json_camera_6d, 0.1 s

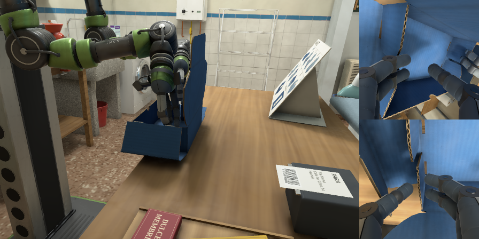R -24 15 683, 16 97 18, 24 -22 95, 16, tips 0 -17 145, 12 16 147, -12 16 147. L 1 -69 865, -2 96 -28, 1 -28 -96, 24, tips 0 21 145, 12 -20 147, -12 -20 147. Base. Camera 1206, 3 -93 -37
{"right": {"position": [-0.024, 0.015, 0.683], "rotation": [-0.958, 0.104, 0.267, 0.240, -0.219, 0.946], "gripper": 0.016, "thumb": [0.000, -0.017, 0.145], "index": [0.012, 0.016, 0.147], "middle": [-0.012, 0.016, 0.147]}, "left": {"position": [0.001, -0.069, 0.865], "rotation": [1.000, 0.024, 0.004, 0.011, -0.284, -0.959], "gripper": 0.024, "thumb": [0.000, 0.021, 0.145], "index": [0.012, -0.020, 0.147], "middle": [-0.012, -0.020, 0.147]}, "base": [0.000, 0.000, 0.000]}

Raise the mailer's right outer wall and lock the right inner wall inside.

{"right": {"position": [-0.040, -0.027, 0.656], "rotation": [-0.940, 0.122, 0.319, 0.273, -0.294, 0.916], "gripper": 0.036, "thumb": [0.000, -0.030, 0.145], "index": [0.012, 0.029, 0.147], "middle": [-0.012, 0.029, 0.147]}, "left": {"position": [0.000, -0.065, 0.867], "rotation": [1.000, 0.028, 0.005, 0.013, -0.287, -0.958], "gripper": 0.030, "thumb": [0.000, 0.021, 0.145], "index": [0.012, -0.025, 0.148], "middle": [-0.012, -0.028, 0.148]}, "base": [0.000, 0.000, 0.000]}
